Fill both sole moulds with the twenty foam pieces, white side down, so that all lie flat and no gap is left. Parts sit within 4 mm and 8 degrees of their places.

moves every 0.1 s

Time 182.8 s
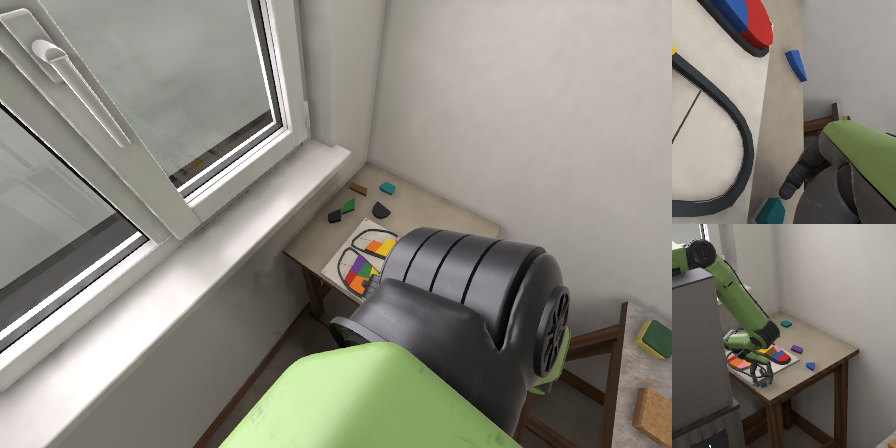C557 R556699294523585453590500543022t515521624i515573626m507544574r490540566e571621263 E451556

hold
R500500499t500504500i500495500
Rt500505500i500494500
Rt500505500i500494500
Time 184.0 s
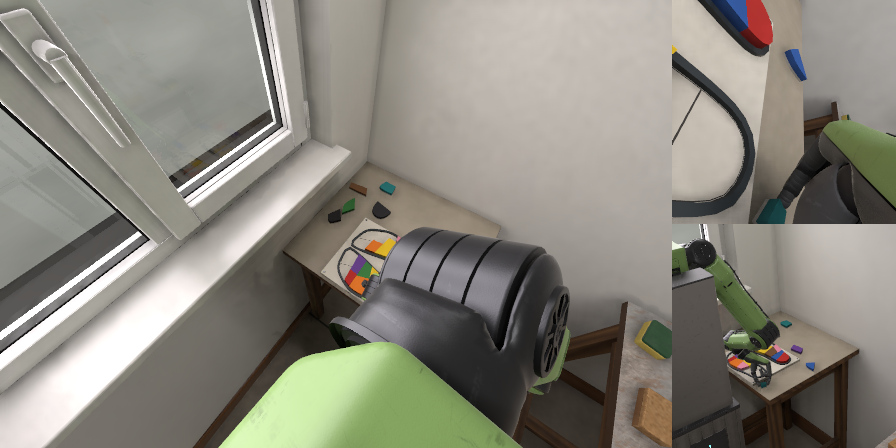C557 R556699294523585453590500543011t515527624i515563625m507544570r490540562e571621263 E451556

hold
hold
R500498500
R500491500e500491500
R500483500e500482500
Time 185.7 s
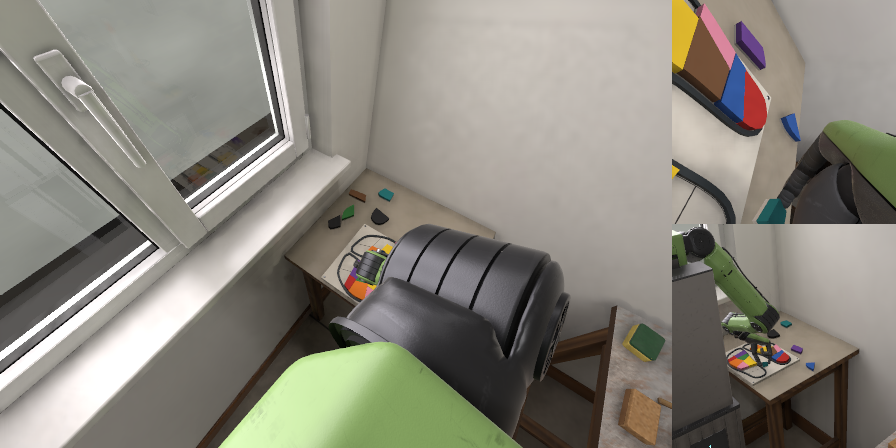C557 R553696315529585456582502558011t515527624i515563625m507544569r490540561e569621275 E451556

R492495554499488501500
R493494554499489501500
R493495554499489501500
R493495554499489502500
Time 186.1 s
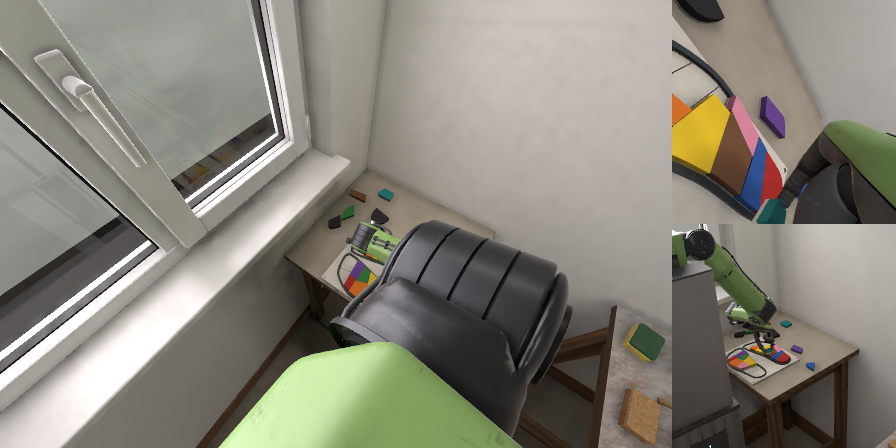C557 R549694340535585460570505571011t515527624i515563625m507544569r490540561e562622289 E451556

R494495554499489502500
R493495553499489502500
R494494552499489503500
R495495544499491502500
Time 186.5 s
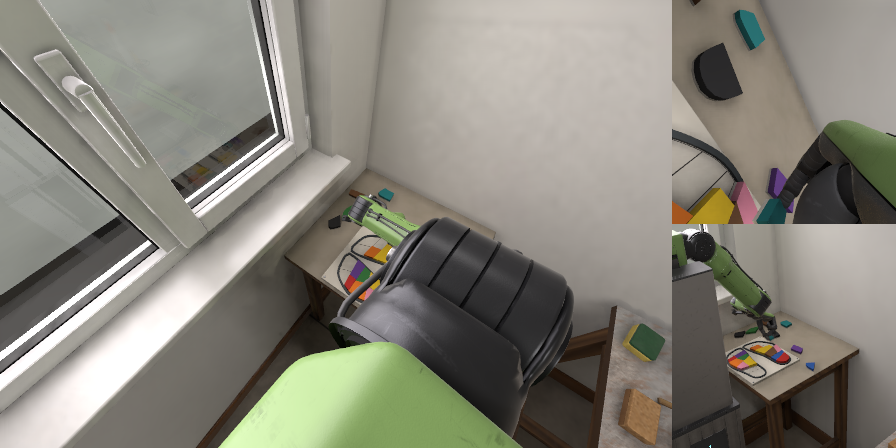C557 R547691363538585463558509581011t515527624i515563625m507544569r490540561e554620302 E451556

R496495534499493502500
R498497518500496501500
hold
hold
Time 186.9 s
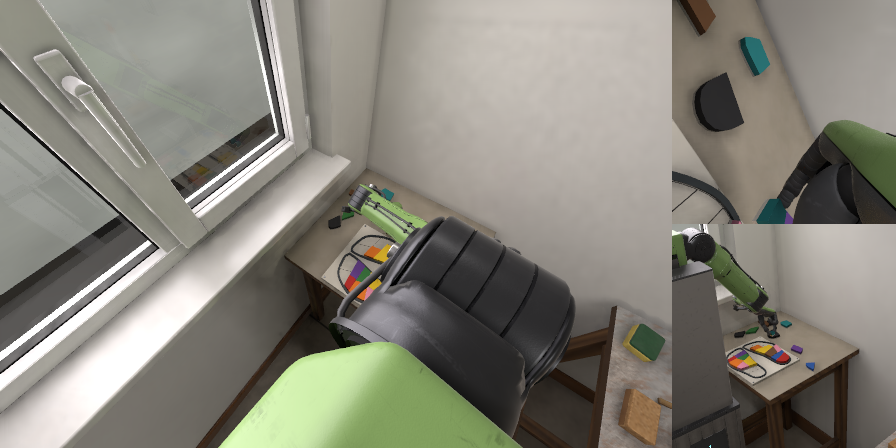C557 R546691370539585464554511584011t515527624i515563625m507544569r490540561e550619307 E451555

hold
hold
hold
R499502500
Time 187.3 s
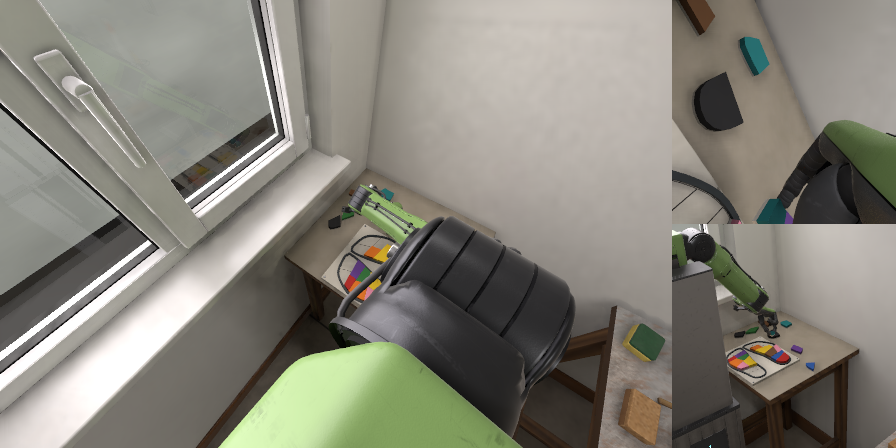C557 R546691370539585464554510584011t515527624i515563625m507544569r490540561e551619307 E451556

R500509500e500509500
R500517500e501518500
R499523500e500523500
R499524500e499522500
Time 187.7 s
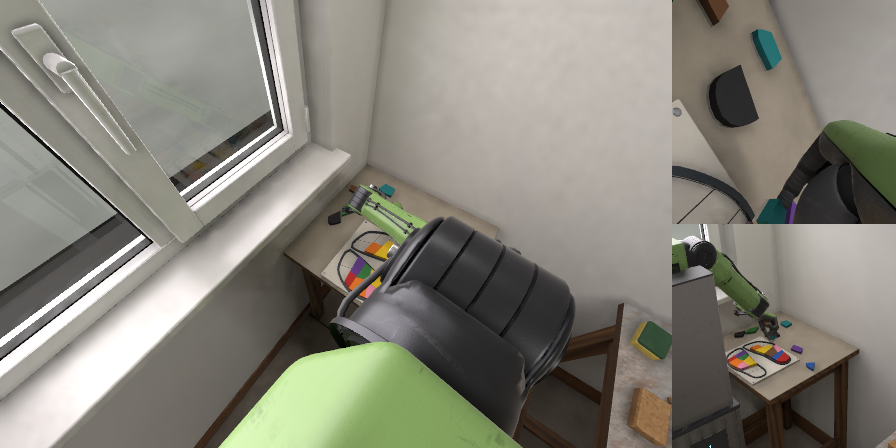C557 R546691370539585464554510584011t515527624i515563625m507544569r490540561e550619307 E451556

R499521500e500522500
R500514500e501516500
R500506500
hold
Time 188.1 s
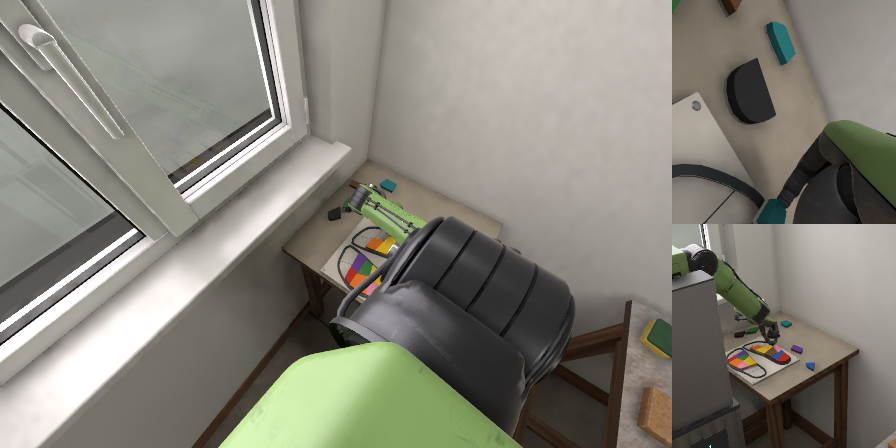C557 R546690370539585464554510584011t515527624i515563625m507544569r490540561e550619307 E451556

hold
hold
R500500499
R502500495
R503501491499501499500
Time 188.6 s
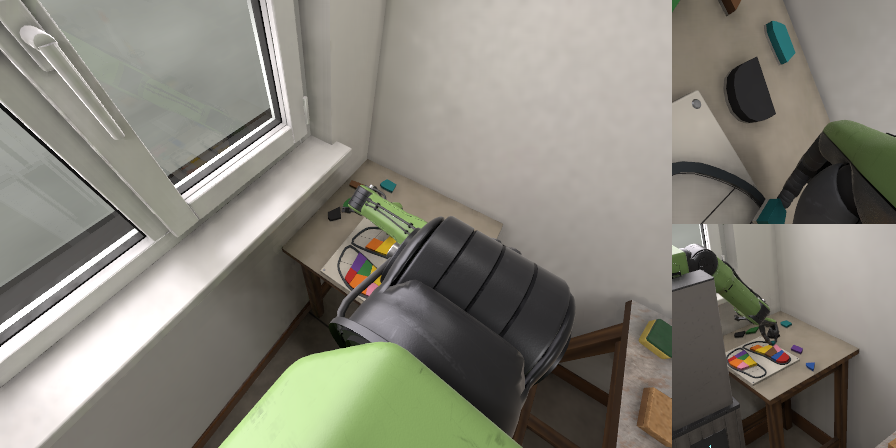C557 R546690369539585465554510584011t515527624i515563625m507544569r490540561e551619306 E451556

R502501493
R501500497
hold
R500500500
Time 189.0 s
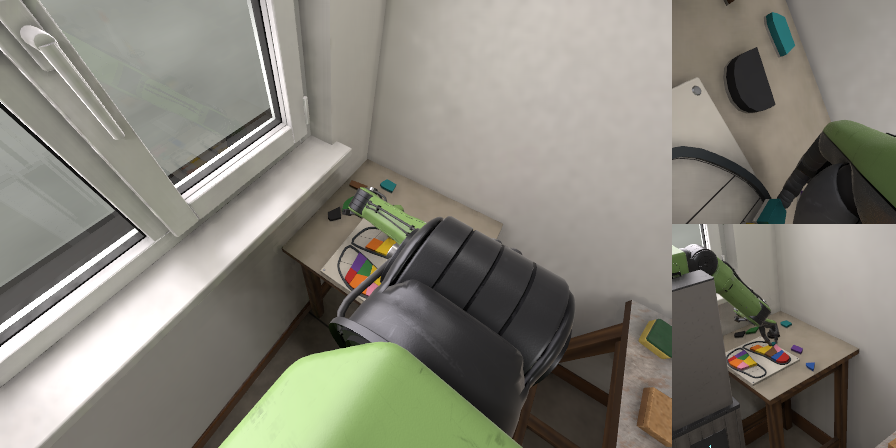C557 R547691367539584464555510583011t515527624i515563625m507544569r490540561e552619305 E451556

hold
R500501500
R500502500
hold
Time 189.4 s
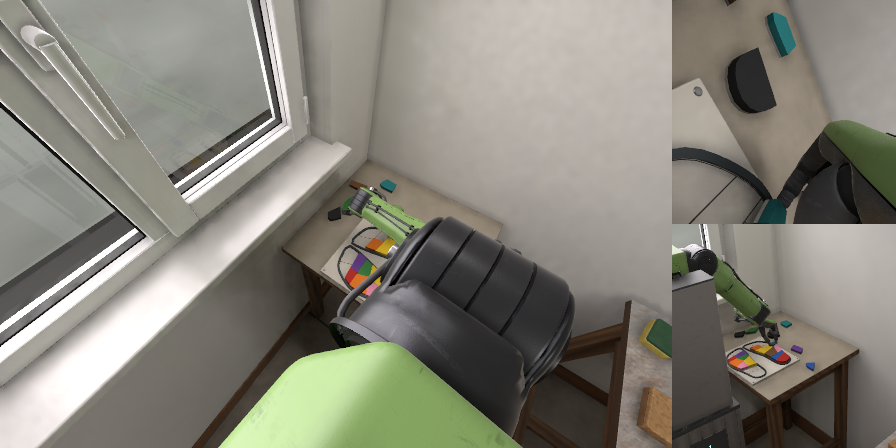C557 R547691368539584463555511583011t513527624i515563625m507544569r490540561e551619306 E451556

Rt503504499m500500499r500501499
hold
hold
Rt502502500i500498500
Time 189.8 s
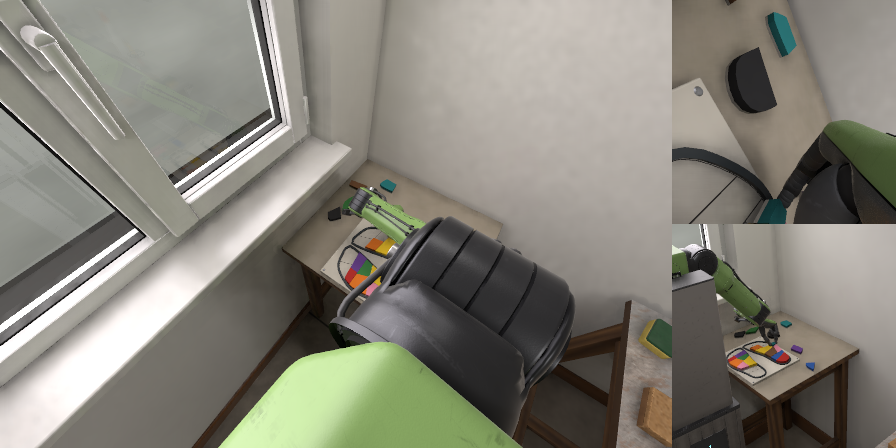C557 R547691367539584463555511583011t514527624i515563625m507544568r490541560e551619306 E451556

Rt500501500i500499500
Rt500499500i500501500
Rt500497500i500502500
Rt500496500i500504500
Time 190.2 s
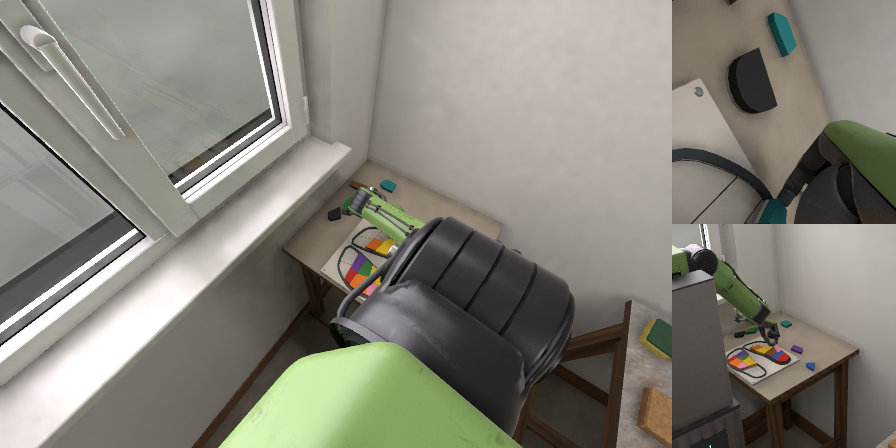C557 R547691367539584463555511583013t513526624i515565626m507544568r490541560e551619306 E451556

Rt501494500i500506499m500500501r500499501
Ri500505500m500499503r500499503
Rt503496500m500499504r500499504
Rm499500504r500500504
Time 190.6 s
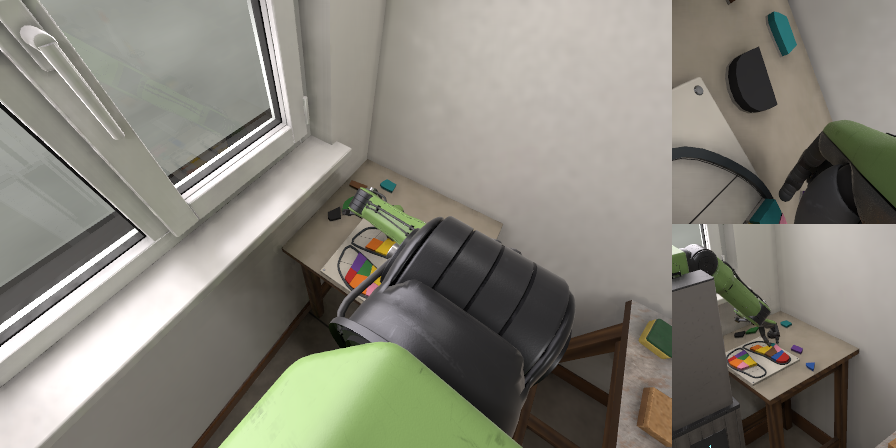C557 R547691367539584463555511583021t513521624i515571626m507543572r490540564e551619306 E451556

Rt503499501
Rt503499501m500501502
Rr500500501
Rt504500501m500500501
R500499499
R500495499t504500500e501497500
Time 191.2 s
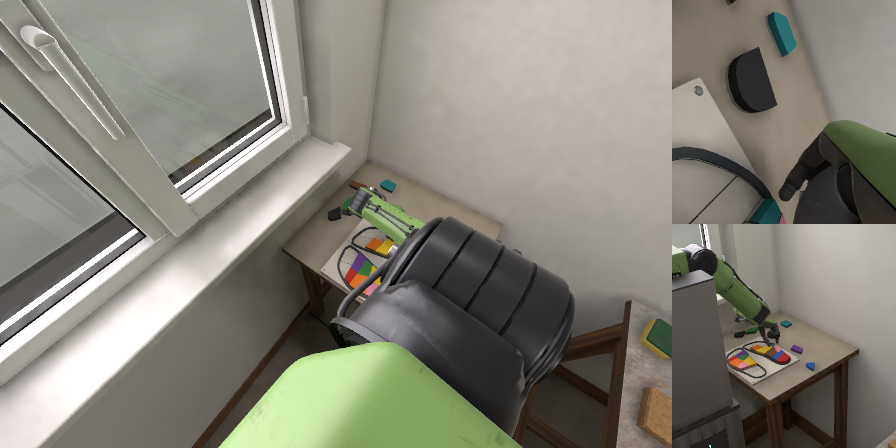C557 R547691367539584463555511583021t514521625i515571626m506544574r490540566e551619306 E451556

R501492500e501492500
R501492500t500501500e501492500
Rt498502500e500497500
hold
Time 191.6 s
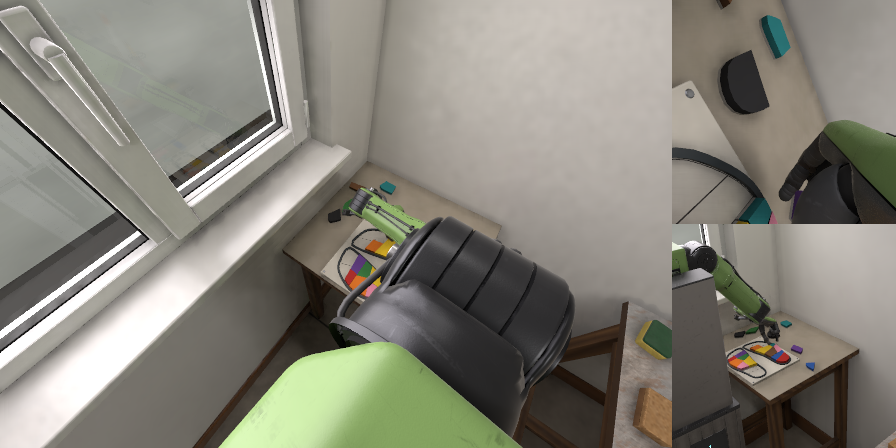C557 R547691367539584463555510583020t517522625i515571626m506543574r490540566e552619306 E451555

hold
hold
R516494501502499497500t500494500i500506500
R534490501505497494500t500493500i500507500
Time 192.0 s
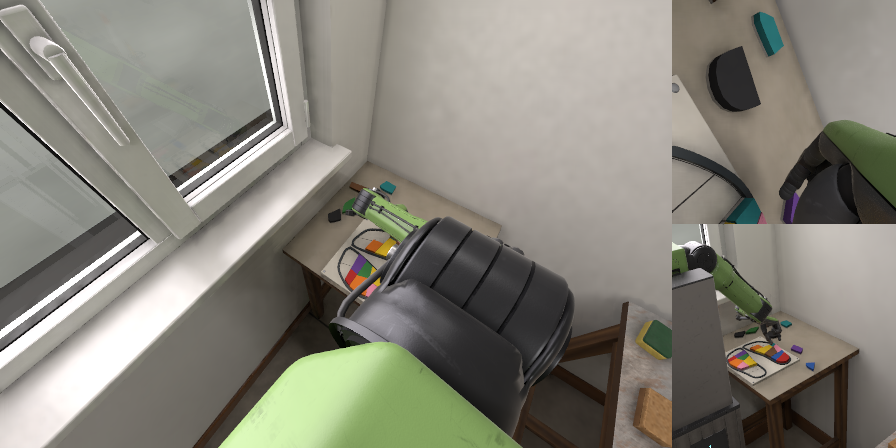C557 R553689367543584466554507584024t516520625i515574626m506543574r490540566e554618305 E451556

R547495501506495494500
R551504500505495495500
R545512499504497498500
R532516498504498500500
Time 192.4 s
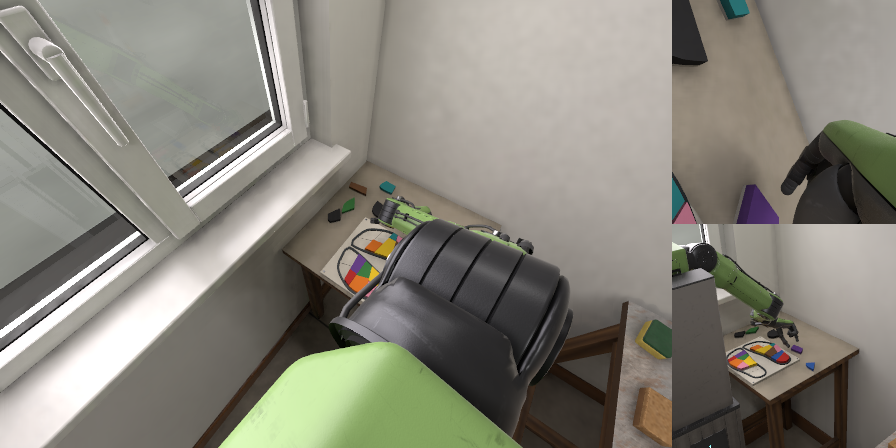C557 R572693368548584474549498587029t515516625i515578626m506543574r490540566e565613302 E451556

R517510499
R506503499501499500500
hold
hold
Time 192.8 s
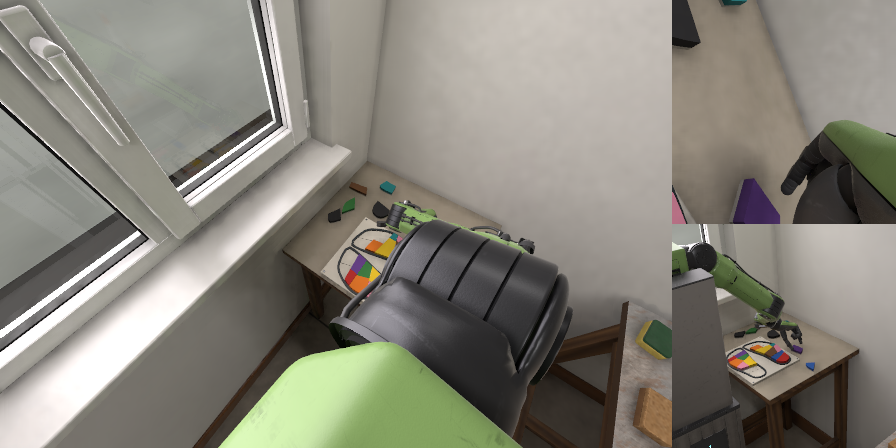C557 R575694367548584476548497588030t515516625i515578626m506543574r490540566e567612301 E451556

R499507500499501501500
R499514500498501502500t500507500i500495500
R499510499
R500503499t500507500i500494500
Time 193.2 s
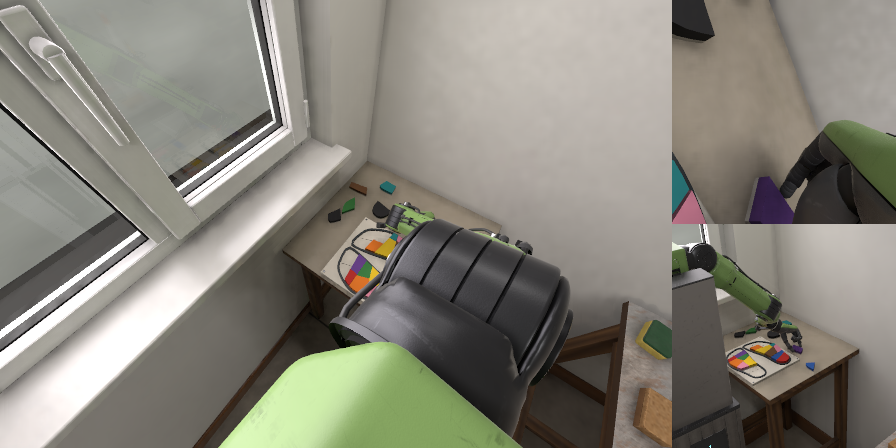C557 R575698367546585474549500587021t516522625i515574626m506543574r490540566e565614301 E451556

Rt500506500i500494500
Ri500494500
Rt500501499i500498499
Rt500505499i500495499m500500499r500500499
Rm500500497r500500497
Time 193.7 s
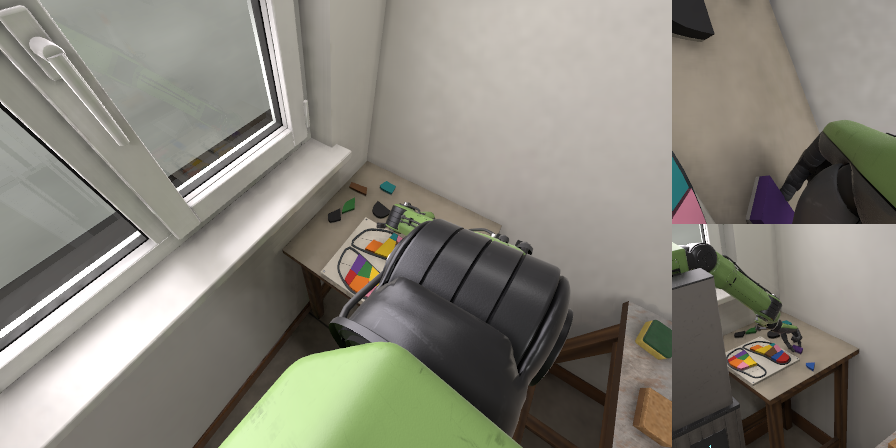C557 R575698367546585474549500587017t516525625i515570626m506543573r490540565e565614301 E451556

Rt500505499
Rm500500497r500500497
Rm500500497r500501498
Ri501495499r500501498
hold
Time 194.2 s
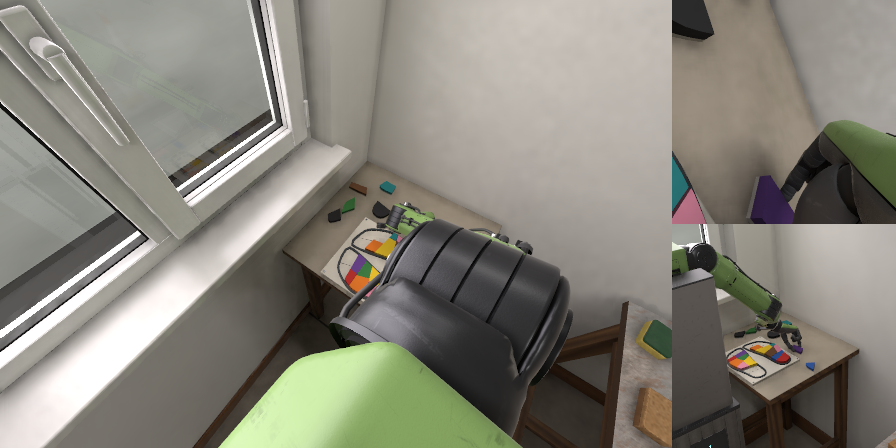C557 R575698367546585474549500587016t516526624i515570626m506544569r490541561e565614302 E451556

R500499500
R500493500501500499500
R499485500502499498500
R494480501501494497500
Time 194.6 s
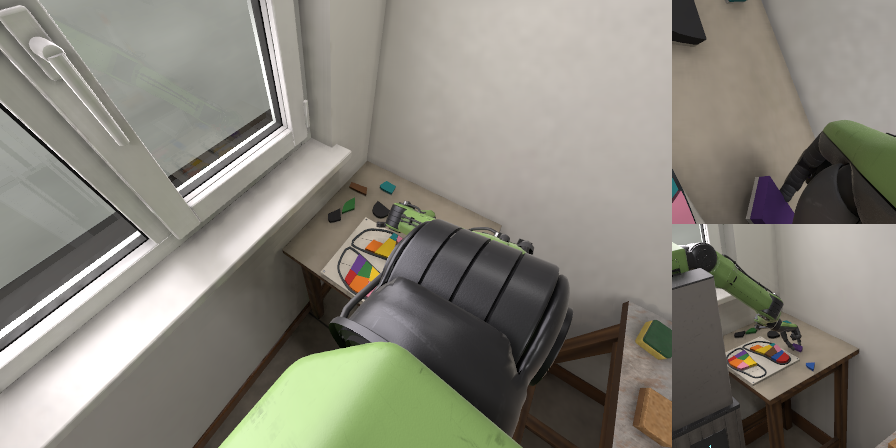C557 R575695367548585476548498587016t515525624i516570625m506543569r490541561e567612301 E451556

R488478501500487498500
R481481500498480500500
R476486500496475501500
R472493500494474501500
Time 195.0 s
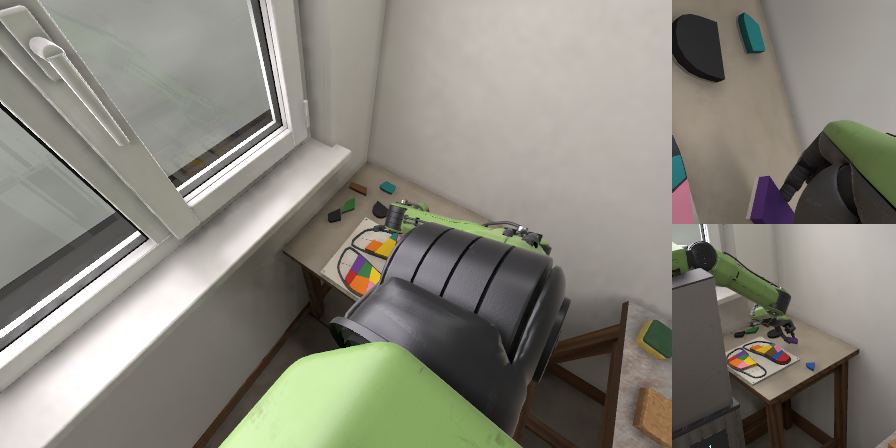C557 R569687368553584486527499596016t515525624i516570625m506543569r490541561e575606300 E451556

R471499500493474501500
R471501500494473501500
R470500500495473501500
R470500498496473501500
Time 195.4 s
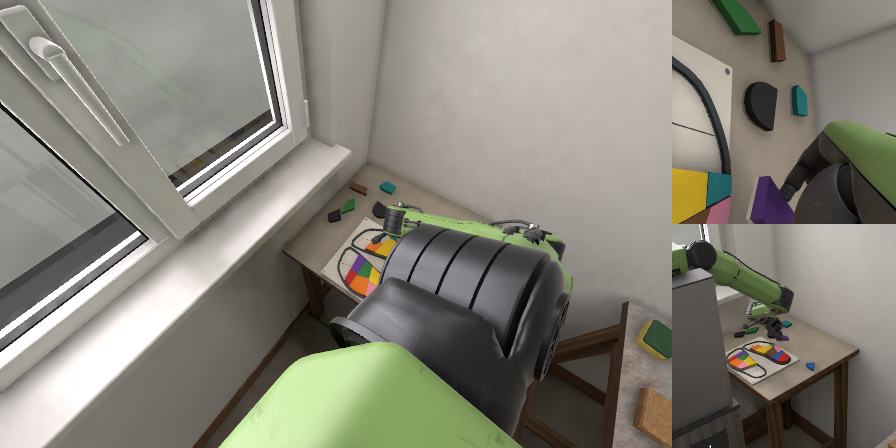C557 R555686369555584503481509598016t515525624i516570625m506543569r490541561e578604299 E451556

R470501497497473500500
R471501497498473500500
R471501496499473500500
R475501496500477500500
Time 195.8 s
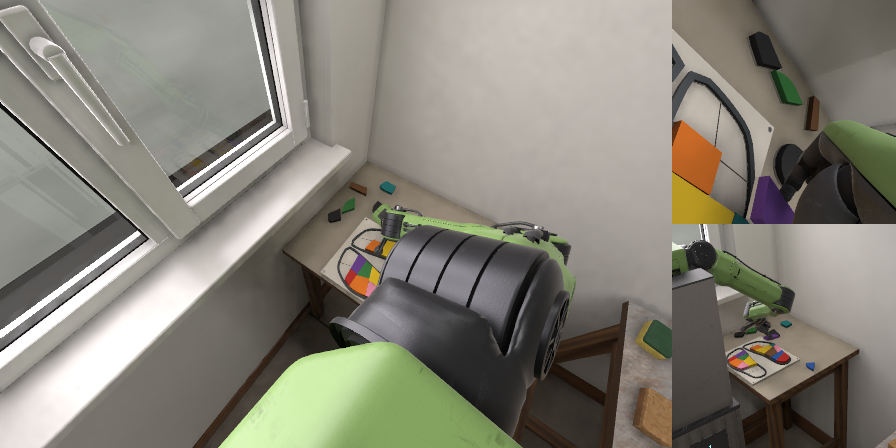C557 R541686369550584522443513581016t515525624i516570625m506543569r490541561e579603297 E451556

R481502497500482500500
R489502498500490500500
hold
hold
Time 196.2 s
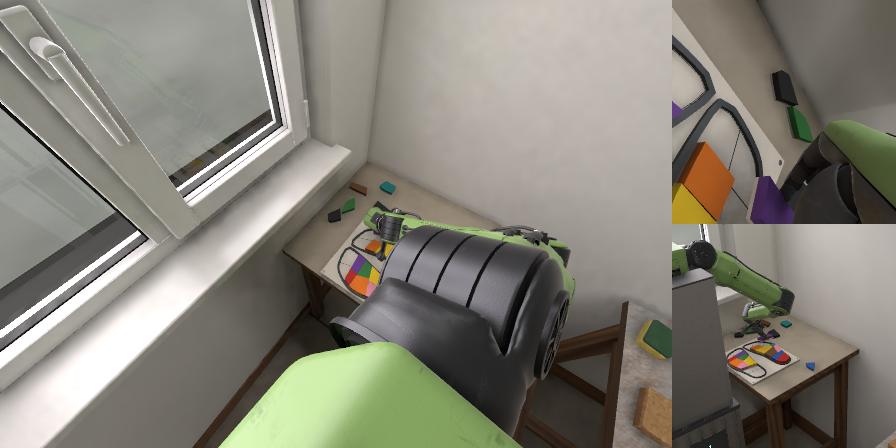C557 R536687368546584530430513570016t515525624i516570625m506543569r490541561e579604296 E451556

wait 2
R500500500500500500500
R500505500e500505500
R500512499e500512500
R500516499e501516501
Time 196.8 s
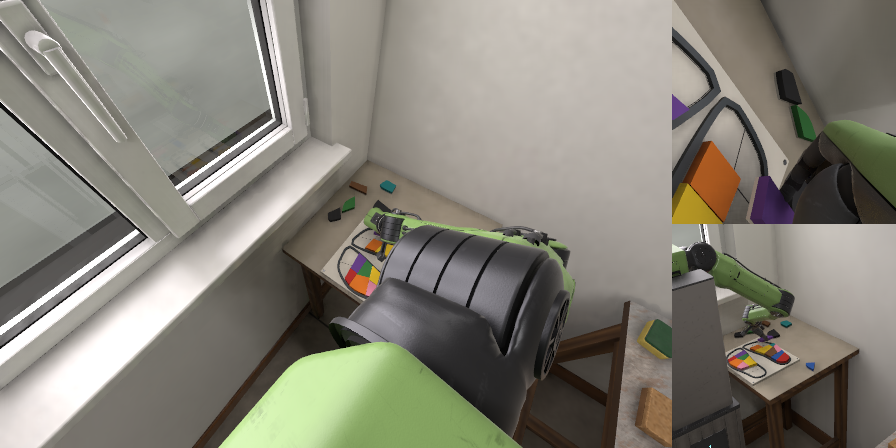C557 R536687368546584530430513570016t515525624i516570625m506543569r490541561e579605296 E451555

R500514500e501514501
hold
hold
hold
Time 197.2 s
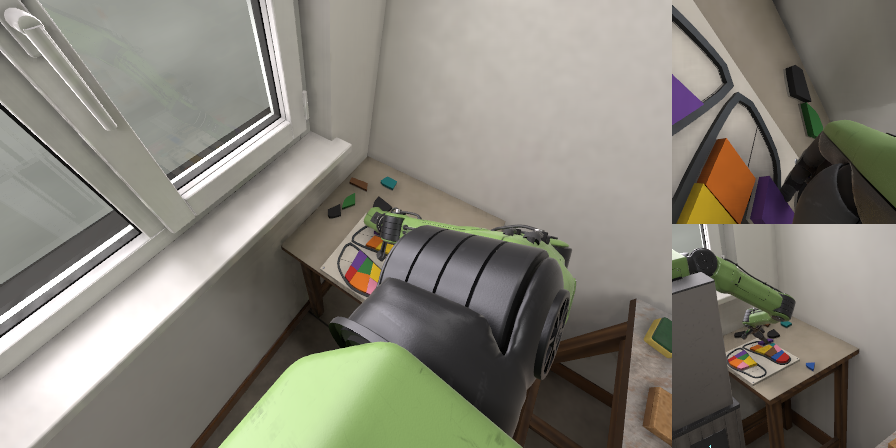C557 R536686368546584530430513570016t515525624i516570625m506543569r490541561e579604296 E451556

hold
hold
R501501496499501500500
R501501493499502500500
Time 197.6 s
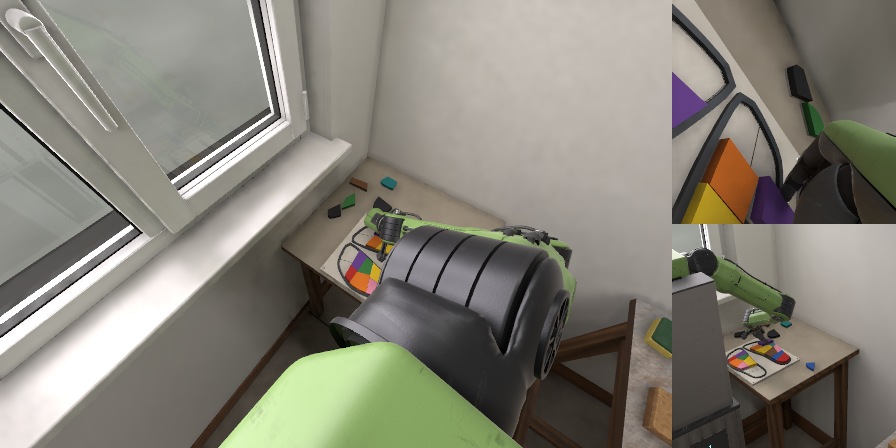C557 R536687367546584529431514571016t515525624i516570625m506543569r490541561e580604296 E451555

R500500494499502500500
hold
hold
hold
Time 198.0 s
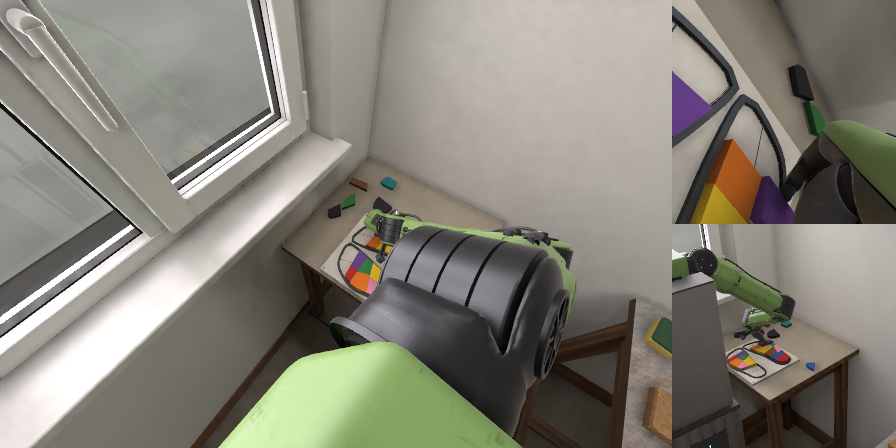C557 R536687366547584528432514572016t515525624i516570625m506543569r490541561e580604296 E451556

R500501500
R500503500e500503500
R500503500e501504501
hold
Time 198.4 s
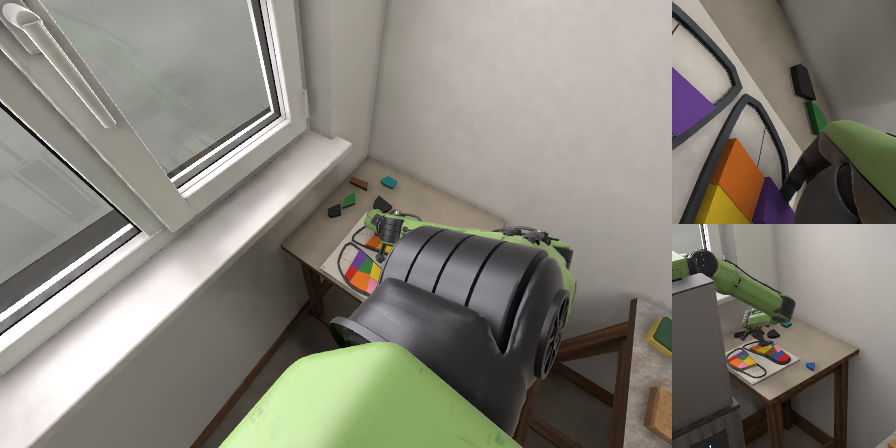C557 R536686366547584528432514572016t514525624i516570625m506543569r490541561e580604296 E451556

R501501500t503504499i500496499
hold
hold
hold
Rt502502500i500497500
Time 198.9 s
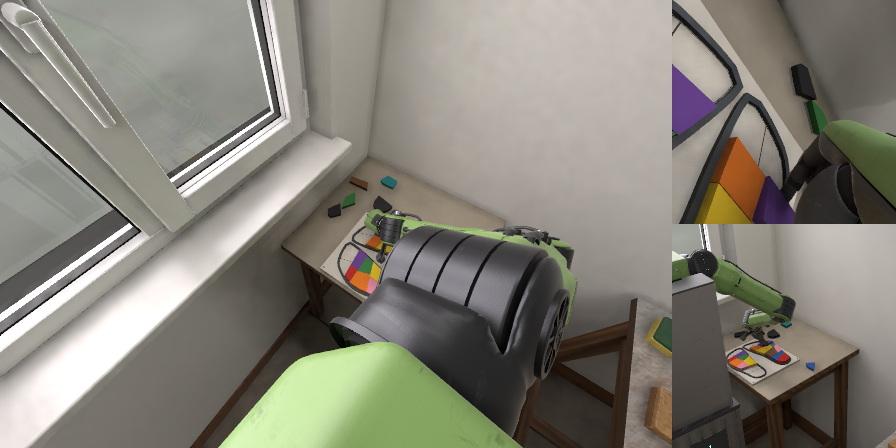C557 R536686366547584528432514572016t514526624i515570625m506543569r490541561e580604296 E451556

Rt501501500i500499500
Rt500499500i500501500
Rt500497500i500502500
Rt500496500i500503500
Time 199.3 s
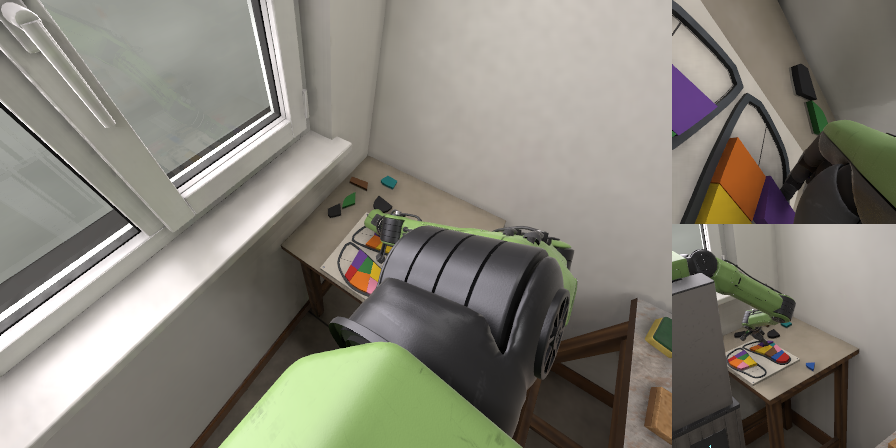C557 R536686366547584528432514572018t514525624i515572626m506543569r490541561e580604296 E451556

Rt500496500i500503500
Rt501496500
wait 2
Rt501498501
hold
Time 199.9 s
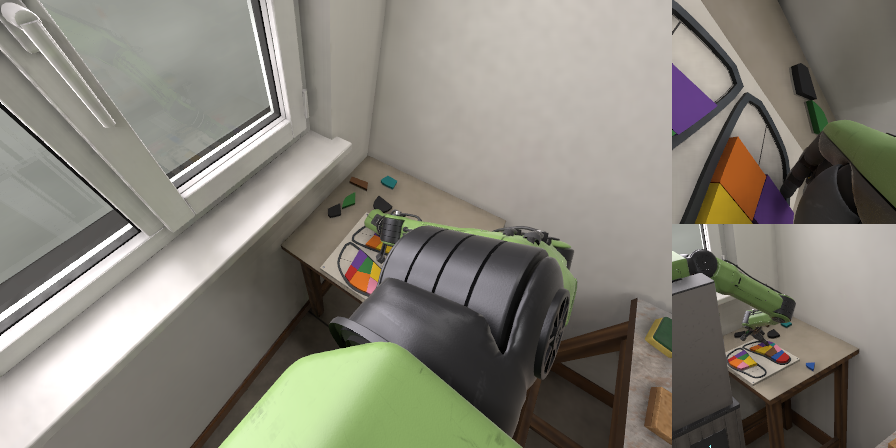C557 R536686366547584528432514572025t514519624i515575626m506543569r490541561e580604296 E451556

hold
Rt502500500
R500495500e500495500
R500488500e500489500
R499485501m500500502r500499502e499486500
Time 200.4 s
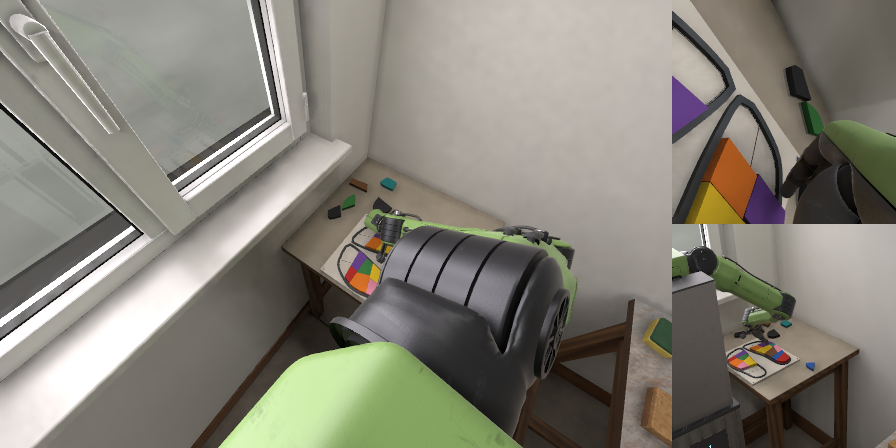C557 R536686366547584528432514572024t515520624i515575626m506543569r490541561e580604296 E451556

R499490500t500499500m500500504r500499503e499490500
Rm500500504r500499504
R500500500m500500503
Rr500500502
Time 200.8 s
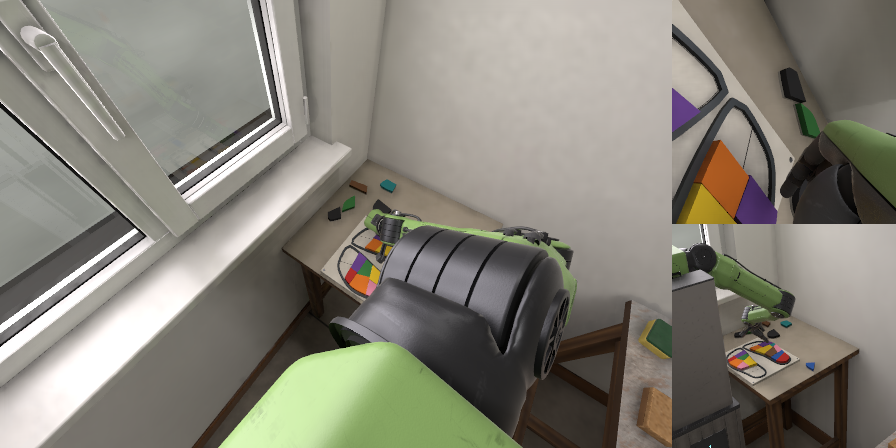C557 R536687366546584528432514572025t515519624i515575626m506543573r490540565e580604296 E451556

hold
Rm500500501
R500493505501499499500t500497500i500502500
R499481515504497497500
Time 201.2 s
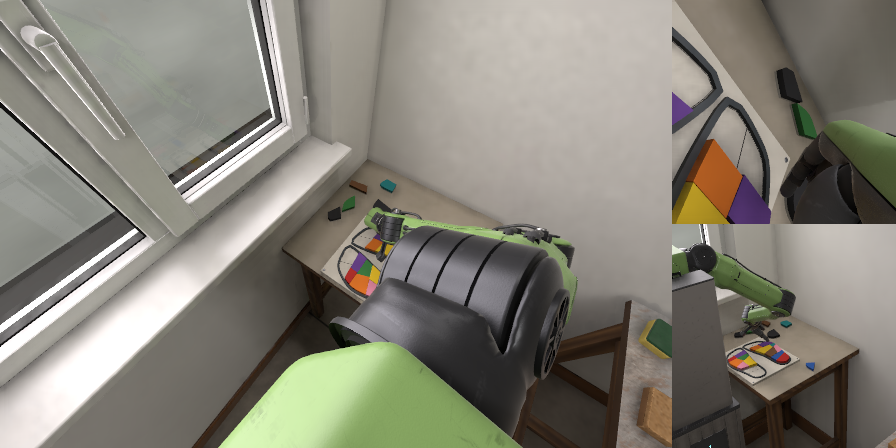C557 R536684368547583530431514571027t515517624i515576626m506543574r490540566e580603297 E451556

R498470524506494495500t500496500i500504500
R497464530507493494500
R497461533508493494500t500496500i500504500
R496458534509492493500i500503500
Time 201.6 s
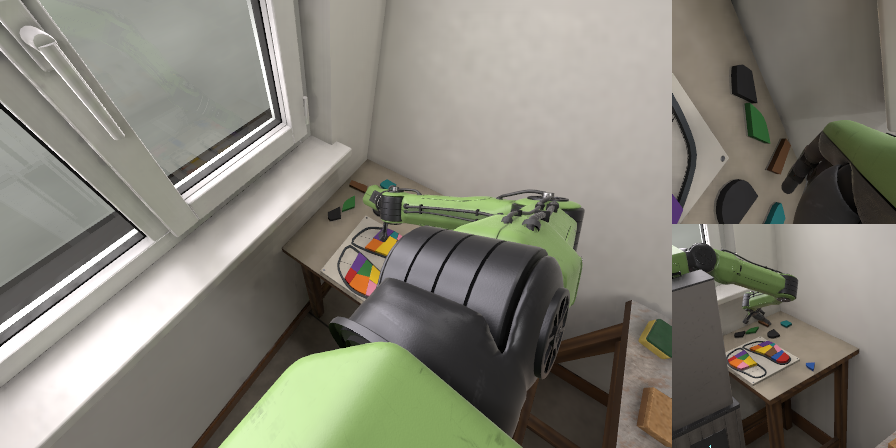C557 R535668382550574544425512565033t515513624i515580626m506543574r490540566e582593307 E451556

R496458535509492493500t500495500i500504500
R496459535509493493500t500497500
R497459534508493493500
R496459534508492493500
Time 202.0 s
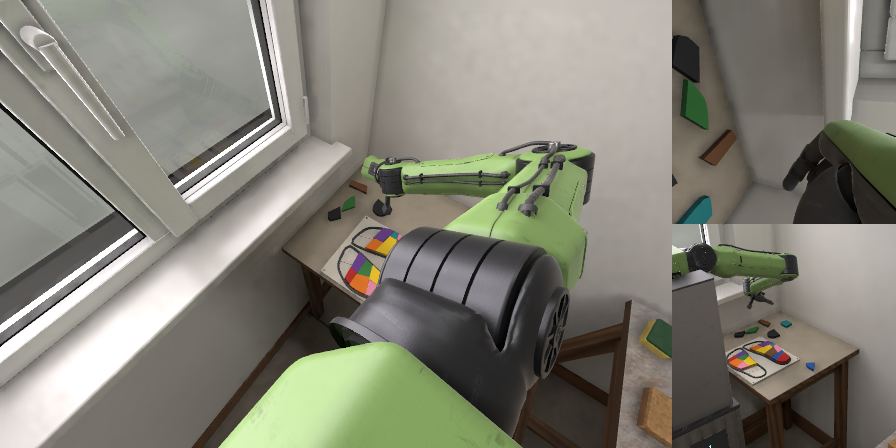C557 R534649397552562559419513557038t515510624i515583626m506543574r490540566e580577319 E451556

R496463531507493493500
R497469526506495494500
R497478518505497496500
R498490508
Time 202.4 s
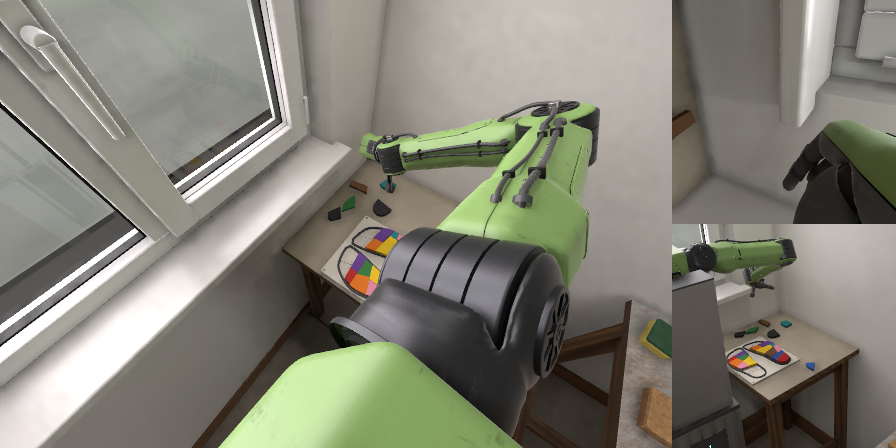C557 R533637407552553567416514553038t515510624i515583626m506543574r490540566e577565326 E451556

R500497502
hold
hold
R500501500
